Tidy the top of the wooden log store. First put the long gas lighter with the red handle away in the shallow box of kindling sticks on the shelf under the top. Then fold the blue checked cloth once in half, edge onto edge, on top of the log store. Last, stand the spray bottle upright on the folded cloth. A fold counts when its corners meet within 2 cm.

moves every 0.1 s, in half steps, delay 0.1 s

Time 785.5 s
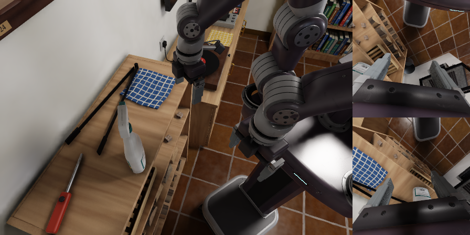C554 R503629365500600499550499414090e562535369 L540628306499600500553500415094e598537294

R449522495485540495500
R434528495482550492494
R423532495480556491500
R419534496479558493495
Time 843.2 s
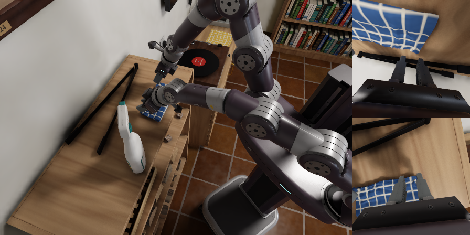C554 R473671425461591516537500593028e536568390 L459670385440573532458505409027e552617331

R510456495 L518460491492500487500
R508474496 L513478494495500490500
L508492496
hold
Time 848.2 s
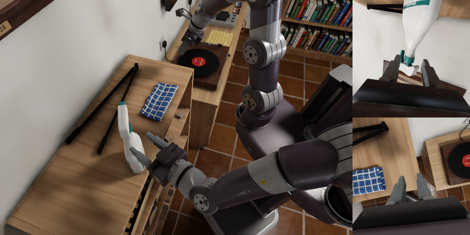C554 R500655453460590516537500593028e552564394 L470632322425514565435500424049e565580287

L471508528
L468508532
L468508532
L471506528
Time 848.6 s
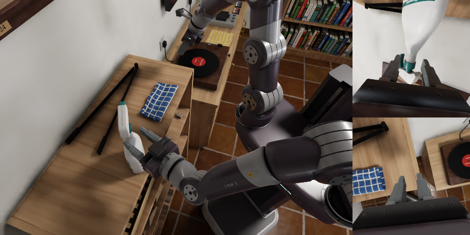C554 R500655453460590516537500593028e552564394 L464634327425514565435500424049e561584290

L475504523499500502497
L478502520
L481502519
L485502514
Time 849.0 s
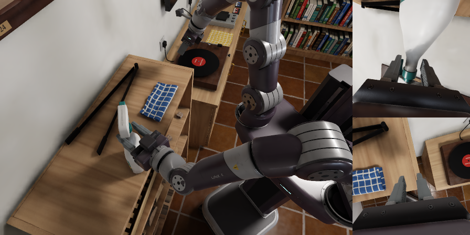C554 R500655453460590516537500593028e552564394 L457635333425514565434500425046e557588292

L490500509
hold
L502498501
L503498499500498500483
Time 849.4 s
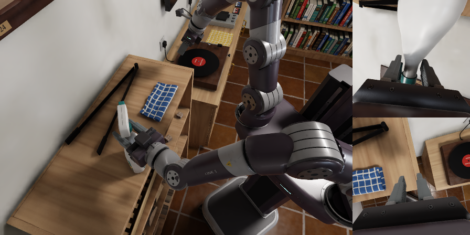C554 R500655453460590516537500593028e552564394 L455636335425514565434500425046e555590294

hold
hold
hold
L504498499502500501490
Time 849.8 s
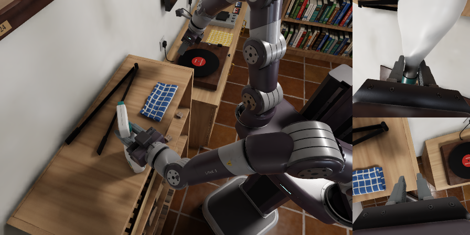C554 R500655453460590516537500593028e552564394 L455636335425514564435499424033e556590294

L504498499502500501490
L503498499503500499490
hold
hold
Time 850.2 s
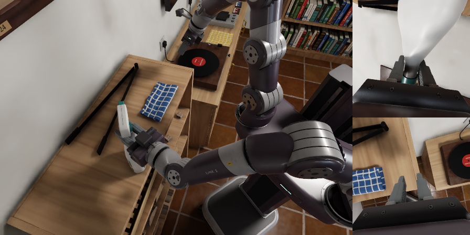C554 R500655453460590516537500593028e552564394 L455636336425514564435499424033e555590294

hold
L504492501
L503484503500502500500
L506472508
L508458515501504503500
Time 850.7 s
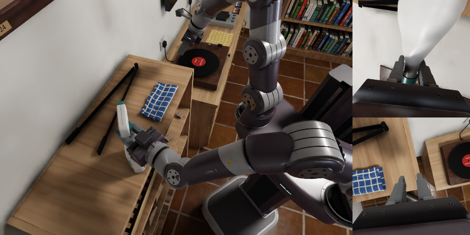C554 R500656453461590516537500593028e552564394 L455636336425515565435500424033e556590294

L512452527501506503500
L513448536502508501500
L515452549501510503500
L516462558501512503500
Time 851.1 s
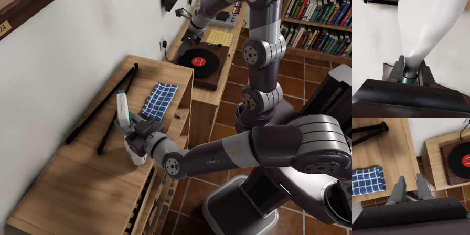C554 R500655453461590516537500593028e552564394 L456628341428515568432500427033e558586296

L518472565501512503500
L520478566499512502500
L521486568499514502500
L523490569500514500500
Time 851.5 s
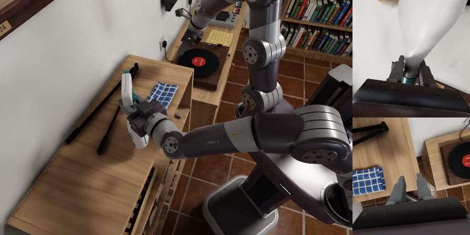C554 R500656453461590516537500593028e552564394 L458622354433514573426500433033e559586300

L523490569500514500500
L524492567500514500500
L524494567502514501500
L524494565501514503500
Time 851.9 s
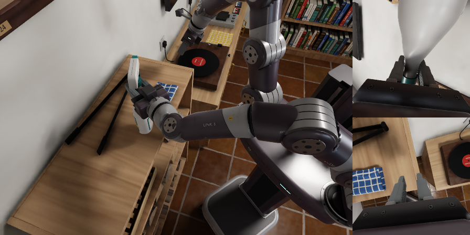C554 R500655453461590516537500593028e552564394 L462621369441514580419500441033e558588306

L526494566499516502500
L526494566500516500500
L526498566500514500500
L528500568500514500500
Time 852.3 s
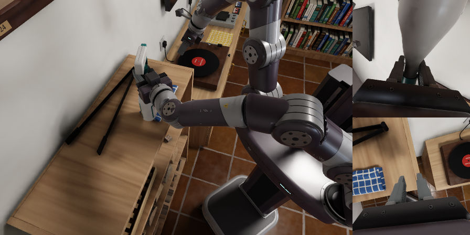C554 R500655453461590516537500593028e552564394 L466621384450514586413500450033e556592311

L527504564500514500500
L526508560502512501500
L523514550501510503500
L520518541500508500500
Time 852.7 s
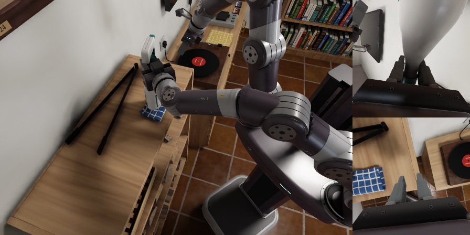C554 R500656453461590516537500593028e552564394 L470623398459513590409500459033e555597318

L516518529500506500500
L511514516500504500500
L508510507
L506502500
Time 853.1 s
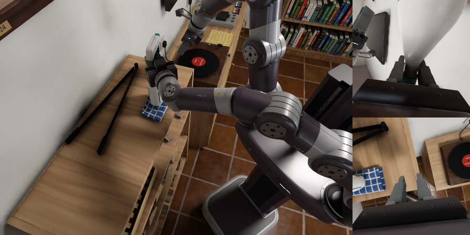C554 R500656453461590516537500593028e552564394 L473628405463513592407500463033e554602322

L505498497
hold
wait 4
L506494496
hold
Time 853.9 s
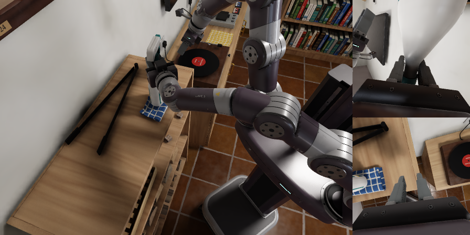C554 R500656453461590516537500593028e552564394 L473629406464514592407500463033e554602322

hold
hold
L503498497
L503502497
L505506497
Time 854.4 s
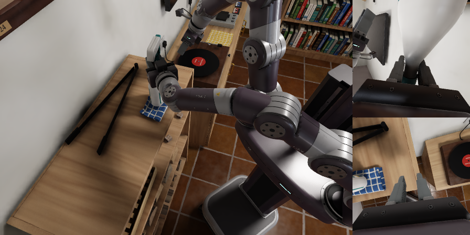C554 R500655453461590516537500593028e552564394 L473629406464514592407500463033e554602322

L505506497
L505508497
L505508497
L505508497
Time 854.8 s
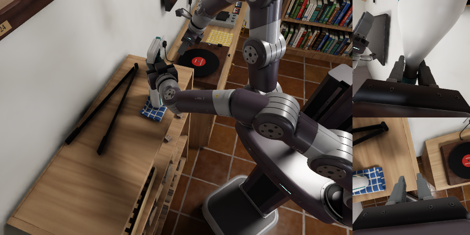C554 R500656453461590516537500593028e552564394 L473631406464514592407500463033e553603322

L505506497
L505506497
L505506497
L505508497
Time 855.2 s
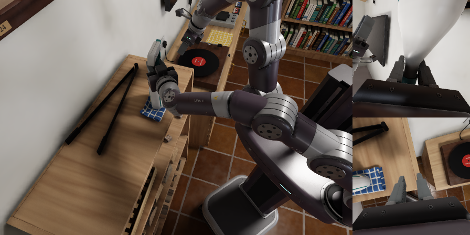C554 R500656453461590516537500593028e552564394 L473633406464513592407500463033e553604322

L505512497
L503496499500500500500
hold
hold
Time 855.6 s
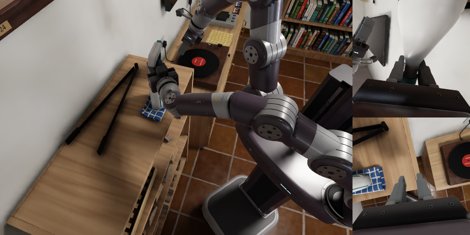C554 R500655453460590516537500593028e552564394 L473634405464513592407499463033e553604322

hold
hold
hold
hold
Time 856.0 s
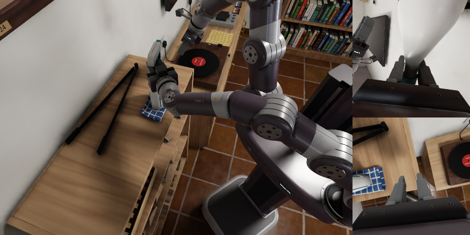C554 R500655453460590516537500593028e552564394 L473634406464513592407499463033e553604322

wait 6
L503496497
hold
hold
hold
L503500499500500500510
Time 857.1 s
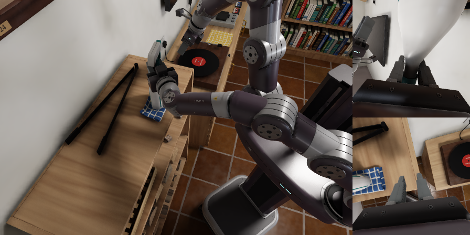C554 R500655453460590516537500593028e552564394 L473634405464513592407500463033e553604322

L503500499500500500503
L504502499500500500509
hold
hold
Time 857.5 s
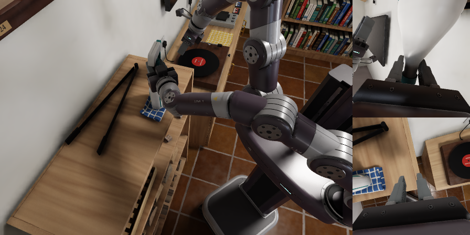C554 R500655453460590516537500593028e552564394 L473634406464513592407500463045e553605322

L503498497
L504498495
L505496491
L508496484
